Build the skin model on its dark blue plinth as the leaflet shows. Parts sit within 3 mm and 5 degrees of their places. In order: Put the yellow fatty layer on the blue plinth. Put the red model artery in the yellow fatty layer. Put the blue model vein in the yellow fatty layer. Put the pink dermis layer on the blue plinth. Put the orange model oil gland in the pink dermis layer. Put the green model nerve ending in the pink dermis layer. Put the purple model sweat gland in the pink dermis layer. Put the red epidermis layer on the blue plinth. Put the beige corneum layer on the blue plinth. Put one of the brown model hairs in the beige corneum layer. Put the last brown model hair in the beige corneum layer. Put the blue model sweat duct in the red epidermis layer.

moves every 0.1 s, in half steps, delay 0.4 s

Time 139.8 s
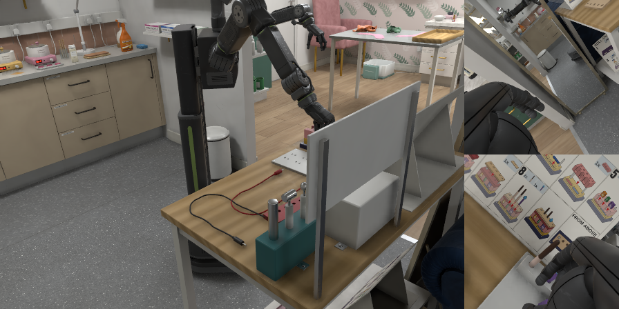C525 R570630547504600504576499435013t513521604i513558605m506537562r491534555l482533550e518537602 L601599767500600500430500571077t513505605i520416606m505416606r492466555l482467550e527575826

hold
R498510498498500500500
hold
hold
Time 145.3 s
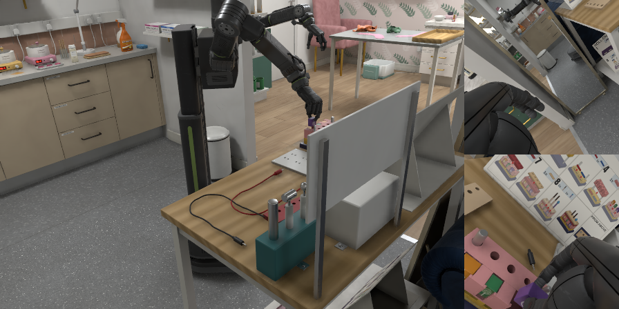C525 R568629594499600496565498424005t514527604i514550605m506538553r492535548l482535543e498537594 L601599767500600500430500571077t513505605i520416606m505416606r492466555l482467550e527575826

R500506498503496506500t502511496i501490497r500501499
R502510498503494508500
R500512498
R500514500
R498514500
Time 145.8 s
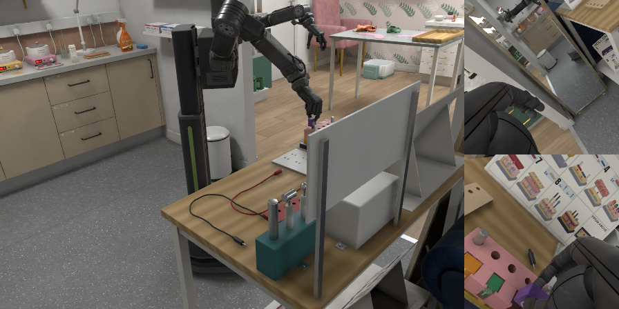C525 R568629594497600496566499425005t514527604i513551605m506538553r492536547l482535543e498537594 L601599767500600500430500571077t513505605i520416606m505416606r492466555l482467550e527575826

R498498500t500509497
hold
hold
hold
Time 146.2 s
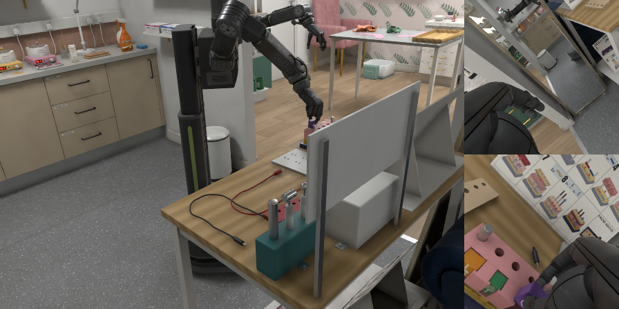C525 R568631594495600497567501426004t514528604i513551605m506538553r492536547l482535543e500538593 L601599767500600500430500571077t513505605i520416606m505416606r492466555l482467550e527575826

hold
hold
hold
R498492498
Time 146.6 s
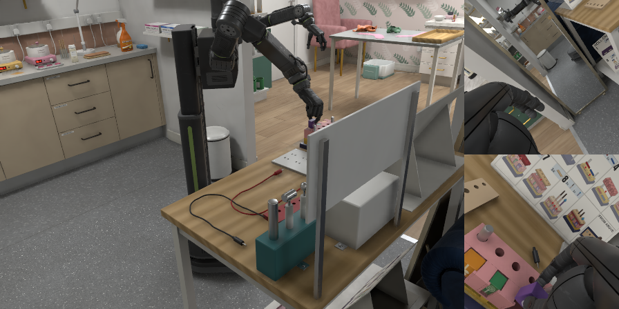C525 R569630594495600497567501426004t514528604i513551605m506538553r492536547l482535543e499538594 L601599767500600500430500571077t513505605i520416606m505416606r492466555l482467550e527575826

R498486500
R498484500
hold
Rt499509497i502489496
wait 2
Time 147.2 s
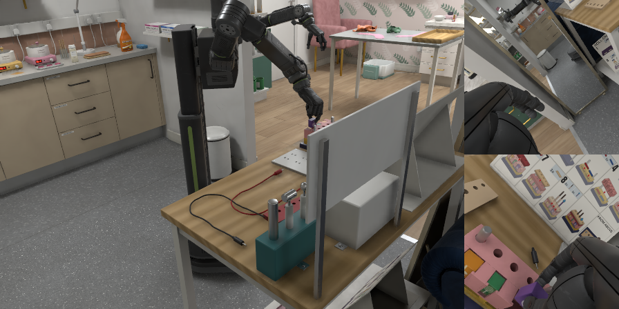C525 R568629594495600497567501426004t514528604i513551605m506538553r492536547l482535543e499537594 L601599767500600500430500571077t513505605i520416606m505416606r492466555l482467550e527575826

R498502500494494501500
R496506503485486505500
R497510505481482507500
R497512505
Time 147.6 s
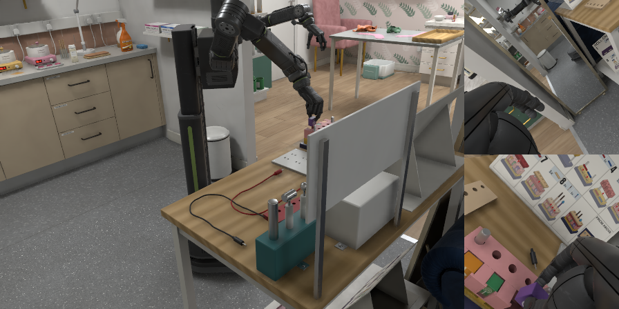C525 R569628594495600497567501426005t513527604i513551605m506538553r492536547l482535543e498536594 L601599767500600500430500571077t513505605i520416606m505416606r492466555l482467550e527575826

R498514502490492504500
R498514500
R498514500
R498514500
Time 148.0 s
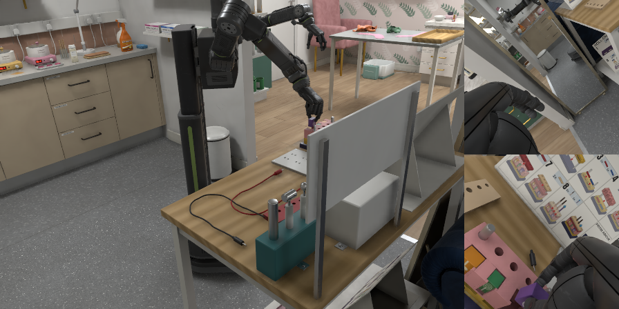C525 R568630594493599489572498431005t513527604i513551605m506538553r492536547l482535543e501536595 L601599767500600500430500571077t513505605i520416606m505416606r492466555l482467550e527575826

R498516500
R496518499
R498494498
hold
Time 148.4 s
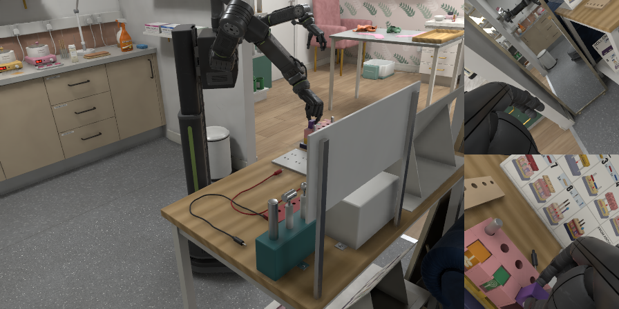C525 R569632594492599487573497432004t513527604i513551605m506538553r492536547l482535543e503538594 L601599767500600500430500571077t513505605i520416606m505416606r492466555l482467550e527575826

hold
hold
R498498500
hold
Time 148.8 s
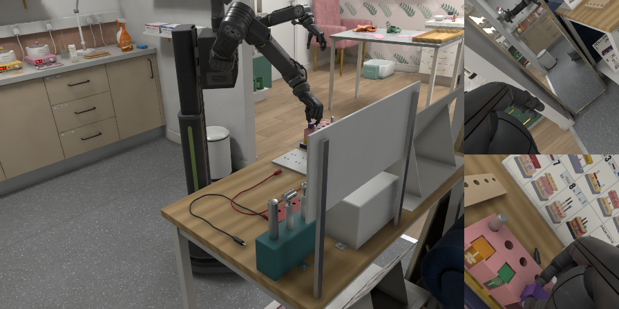C525 R568633594492599487573497432005t513527604i513551605m506538553r492536547l482535543e503539594 L601599767500600500430500571077t513505605i520416606m505416606r492466555l482467550e527575826

R496496499
R496486499
R496478501
R498480500
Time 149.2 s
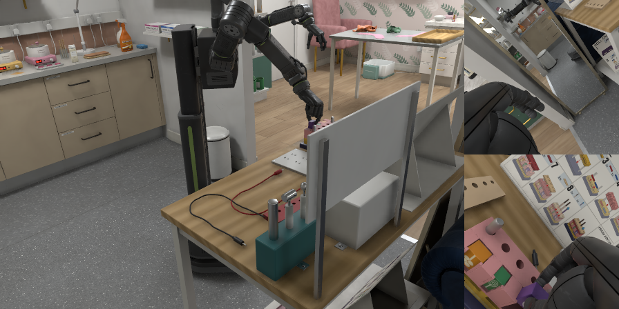C525 R568632594492599487573497432005t513527604i513551605m506538553r492536547l482535543e502538594 L601599767500600500430500571077t513505605i520416606m505416606r492466555l482467550e527575826

hold
hold
hold
hold
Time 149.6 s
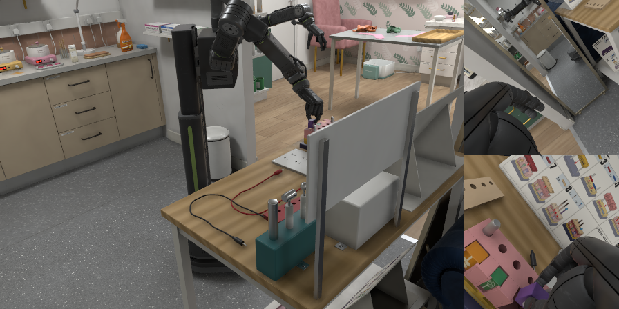C525 R568630594492599487573497432005t513527604i513551605m506538553r492536547l482535543e501537595 L601599767500600500430500571077t513505605i520416606m505416606r492466555l482467550e527575826

R498500500500504498500
R498500500501512496500
R498504500503518493500
R498508500
R498512500501510496500
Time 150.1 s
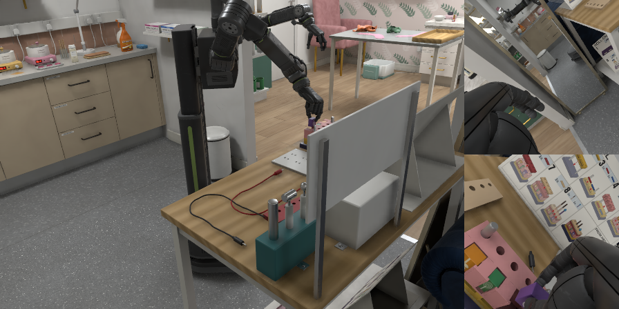C525 R568629594492599487573497432005t513527604i513551605m506538553r492536547l482535543e501536595 L601599767500600500430500571077t513505605i520416606m505416606r492466555l482467550e527575826

R498514500
R498514500
R496516501
R496516501e514508498
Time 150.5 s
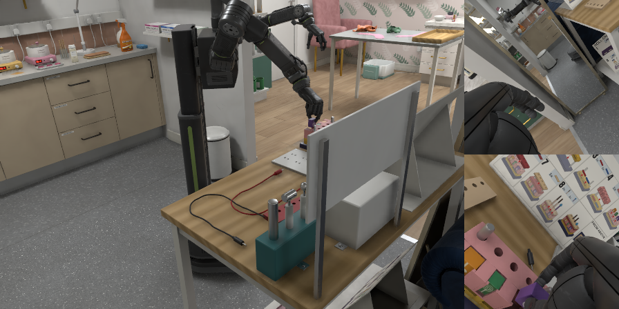C525 R568631594494599489567495426005t513527604i513551605m506538553r492536547l482535543e502538594 L601599767500600500430500571077t513505605i520416606m505416606r492466555l482467550e527575826

R498516500
R498512500
hold
hold
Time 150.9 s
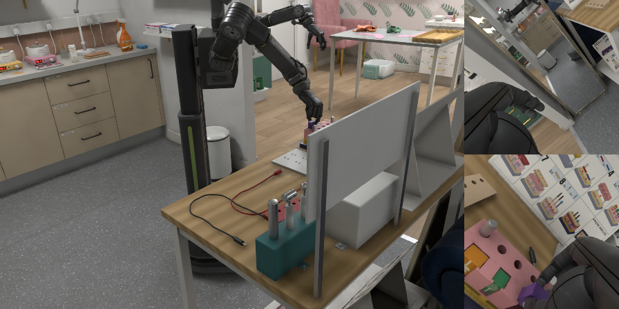C525 R568633594494599489567495426005t513527604i513551605m506538553r492536547l482535543e503540593 L601599767500600500430500571077t513505605i520416606m505416606r492466555l482467550e527575826

hold
hold
Rt501505499i501495499
Rt499500500i500499500
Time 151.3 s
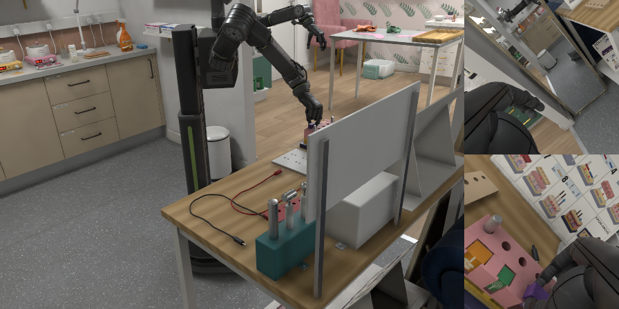C525 R568635594494599489567495426005t513527604i513551605m506538553r492536547l482535543e504541593 L601599767500600500430500571077t513505605i520416606m505416606r492466555l482467550e527574826

Rt500499500i500501500
Rt500498500i500501500
Rt500498500i500502500
Rt500498500i500502500
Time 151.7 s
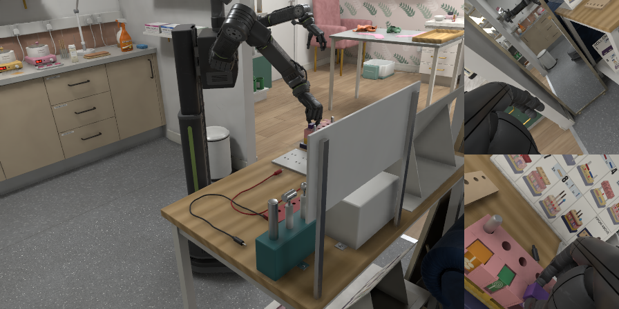C525 R568635594495599489567495426006t513526604i513551605m506538553r492536547l482535543e504541593 L601599767500600500430500571077t513505605i520416606m505416606r492466555l482467550e527574826

hold
Ri499503500m500499504r500499504l500499503
Rt500499500m500498506r500499503
Rt500498500m500499507r500498506l501498505
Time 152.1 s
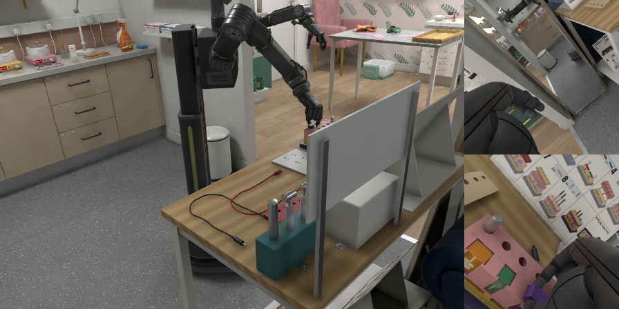C525 R568635594495599489567495426009t512524604i513553605m506538553r492536547l482535543e504541593 L601599767500600500430500571077t513505605i520416606m505416606r492466555l482467550e527574826

Ri500501500m499500506r500500503l500500503
Rr500501503
Rr500500502l500500501
Rt500500501m500500501l500500501
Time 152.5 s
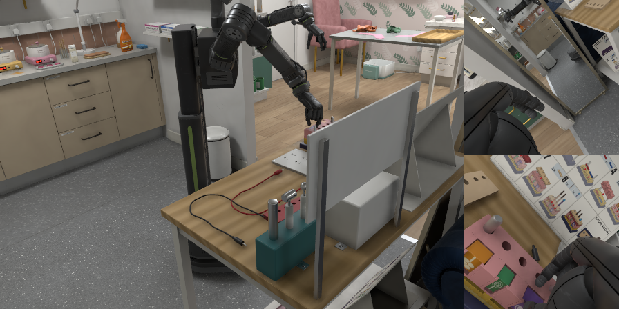C525 R568635594495599488567495426011t512523604i512556605m506536558r492535550l482534546e504541593 L601599767500600500430500571077t513505605i520416606m505416606r492466555l482467550e527574826

Rm500500501
Rr500500501l500500501
Rr500499501l501499502
R498492500
R498476500
R498462500
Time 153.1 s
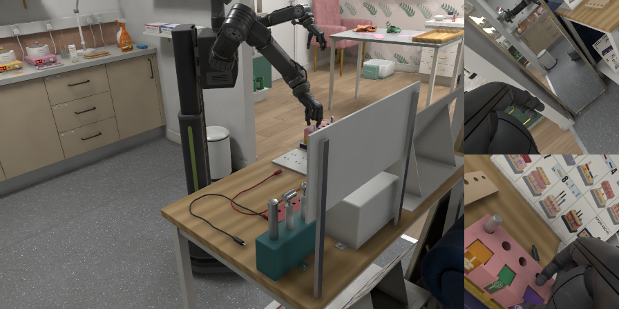C525 R568635594495599488567495426012t512522605i513557605m505536562r492534555l482533549e504541593 L601599767500600500430500571077t513505605i520416606m505416606r492466555l482467550e527574826

R498454500
R498460500
hold
R498488500
hold
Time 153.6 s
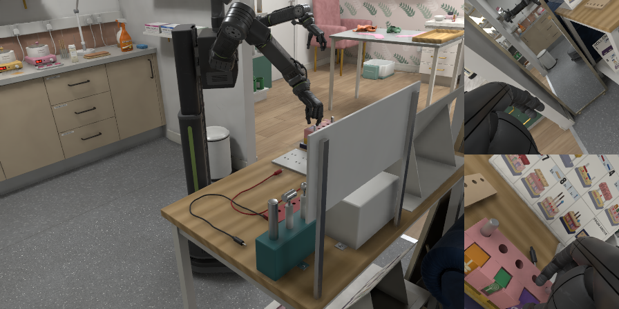C525 R568631594495599488567495426012t512522605i513557605m505536562r492534555l482533550e502538594 L601599767500600500430500571077t513505605i520416606m505416606r492466555l482467550e527574826

hold
hold
B501499500
B507494500
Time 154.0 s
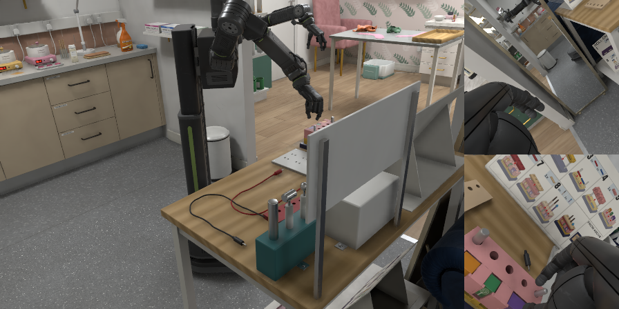C525 R568627594495599489567495426012t512522605i513557605m505536562r492534555l482533550e501536595 L601599767500600500430500571077t513505605i520416606m505416606r492466555l482467550e527574826

B518484499
B529473499
B537465498
B540463498
B537466498
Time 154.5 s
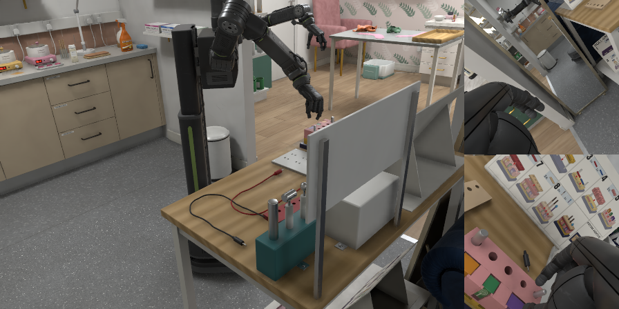C525 R570626593495599488567494426012t512522605i513557605m505536562r492534555l482533550e504536592 L603599766501600500430501571077t513505605i520416606m505416606r492466555l482467550e530574823

B529474499
B517484499
hold
hold
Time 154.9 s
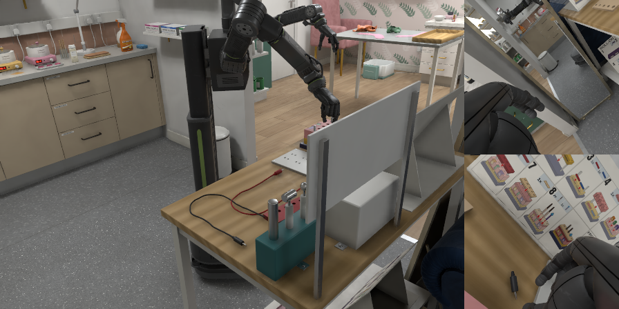C525 R585628577494599489566496425012t512522605i513557605m505536562r492534555l482533550e518536577 L619600750500600500430499572077t513505605i520416606m505416606r492466555l482467550e546574808

hold
hold
hold
hold
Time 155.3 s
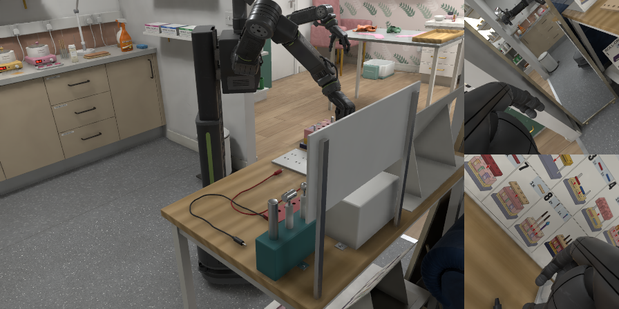C525 R590627572494599489566495425012t512522605i513557605m505536562r492534555l482533550e521536573 L624599744500600500430500572077t513505605i520416606m505416606r492466555l482467550e550574804

hold
hold
hold
hold
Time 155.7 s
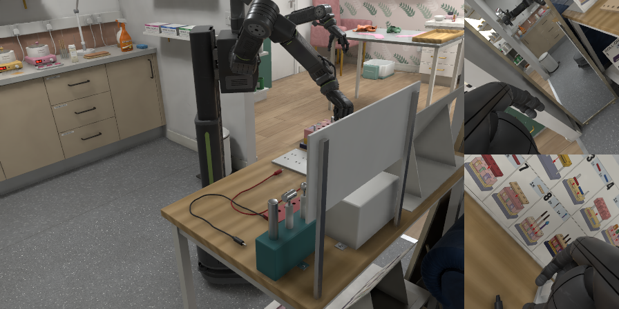C525 R590627572494599489566495425012t512522605i513557605m505536562r492534555l482533550e522536573 L624599745500600500430500572077t513505605i520416606m505416606r492466555l482467550e550574804

hold
hold
Rt500496500i500505501m500500504
Rt500487501i500515501m499502517
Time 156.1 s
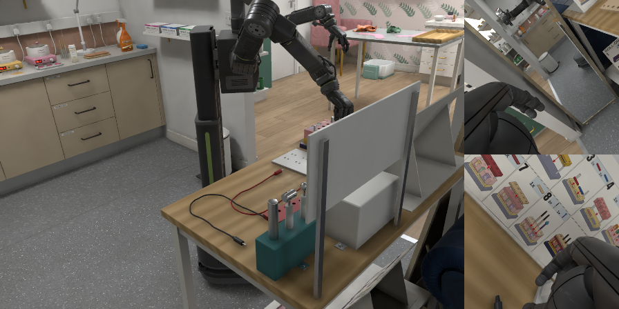C525 R590627572494599488566495425012t512522605i513557605m505536562r492534555l482533550e522536573 L624599745500600500430500572077t513505605i520416606m505416606r492466555l482467550e550574804

Rt500476501i502524501m499520536
Rt500472498i505526498m499546538
Rt501479497m501546526
Ri505509498m501536509
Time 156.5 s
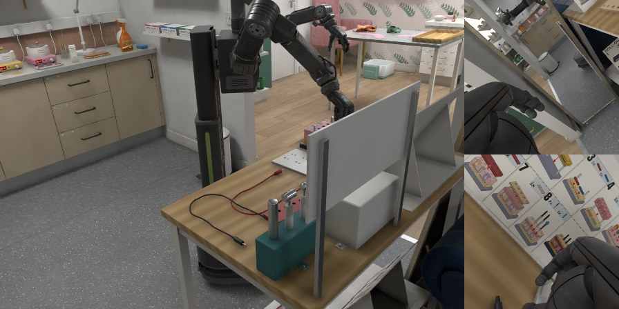C525 R590627572494599489566495425015t512520605i513560606m505536564r492534555l482533550e522536573 L624599745500600500430500572077t513505605i520416606m505416606r492466555l482467550e550574804

Rm501517501
hold
hold
Rm500501499
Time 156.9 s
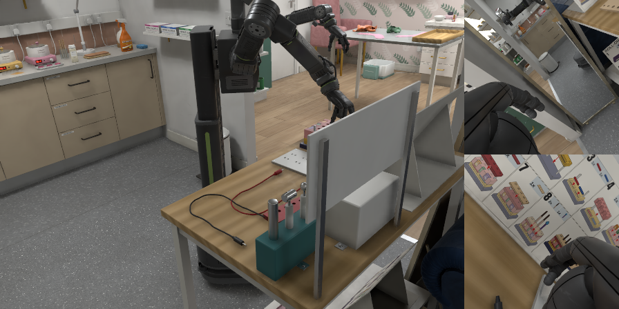C525 R590627572494599489566495425077t513492604i517585606m504578605r492534555l482533550e522536573 L624599745500600500430500572077t513505605i520416606m505416606r492466555l482467550e550574804

Rt500502501i500498501m500498500
R490478487m500498500
R479452471m500498500
R460440442502502498500
R439446413504504497500e397484503
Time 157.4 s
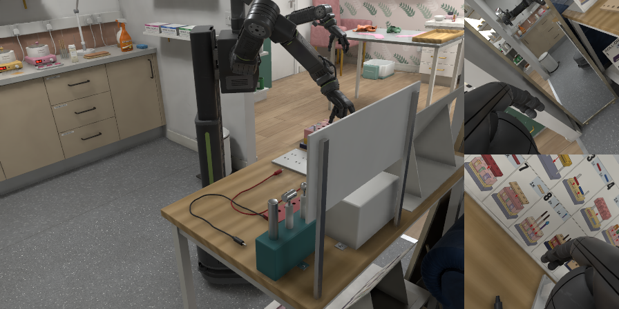C525 R590627572494599489566495425081t513490603i520589604m505589605r492534555l482533550e522536573 L624599745500600500430500572077t513505605i520416606m505416606r492466555l482467550e550574804

R425468391e392500497
R419488377504504499500e405504499
R417504374504504499500e426504504
R416512372504504499500e444500507
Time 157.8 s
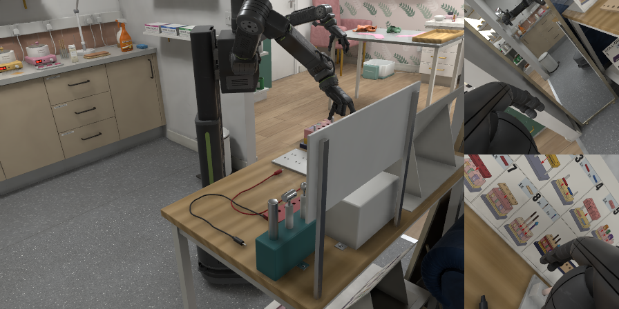C525 R584619563495599490565495425081t513492604i519587605m505587605r492534555l482533550e511532574 L624599745500600500430500572077t513505605i520416606m505416606r492466555l482467550e550574804

R416516372504504497500e459500507
R414516372504504497500
R414516372504506497500
R414516372
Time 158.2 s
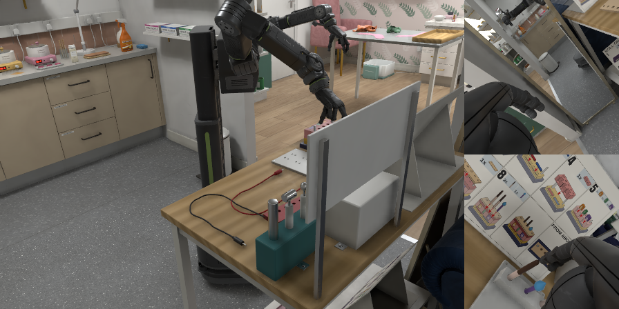C525 R573619546496600493564497423081t513492604i520587605m505587605r492534555l482533550e498533575 L624599745500600500430500572077t513505605i520416606m505416606r492466555l482467550e550575804

R416516372502506498500
R416518372502504498500
R416522372502506498500
R416526372502504498500
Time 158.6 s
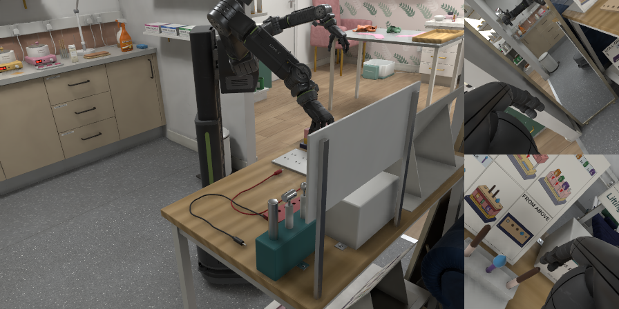C525 R560622526497600496563498422081t513492604i520587605m505587605r492534555l482533550e494533575 L624599745500600500430500572077t513505605i520416606m505416606r492466555l482467550e550575804

R417538376504504497500
R422550383504504497500
R430568396
R440582408502502500500
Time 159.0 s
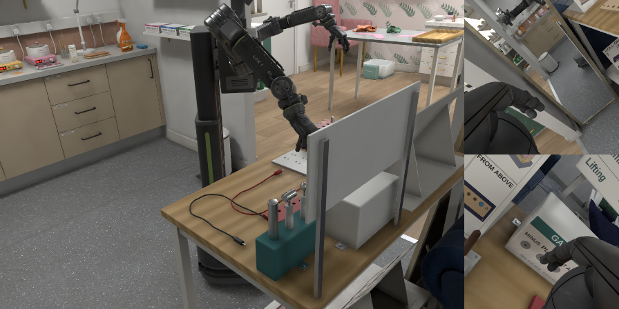C525 R546626504499600498560499420081t513492604i520587605m505587605r492534555l482533550e488542570 L624599745500600500430500572077t513505605i520416606m505416606r492466555l482467550e550575804

R456588430
R470586454
R484566476
hold
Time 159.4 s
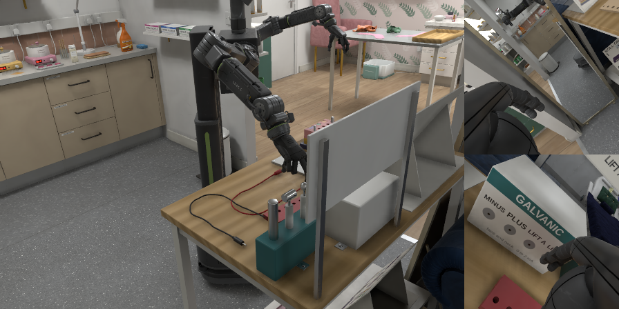C525 R535637487500600500559500419081t513492604i520587605m505587605r492534555l482533550e483562563 L624599745500600500430500572077t513505605i520416606m505416606r492466555l482467550e550575804

R498516498
hold
R500500502
hold
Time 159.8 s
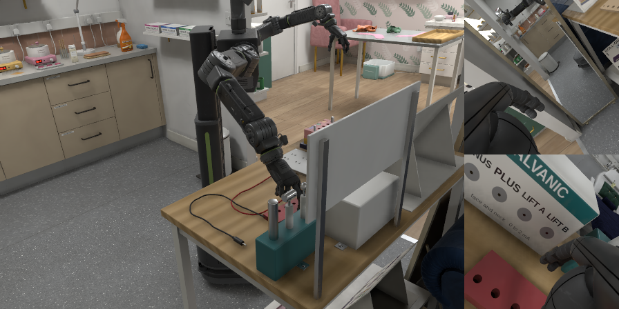C525 R532646482500600500559500419081t513492604i520587605m505587605r492534555l482533550e485572560 L624599744500600500430500572077t513505605i520416606m505416606r492466555l482467550e550575804

hold
hold
hold
R499498504
hold
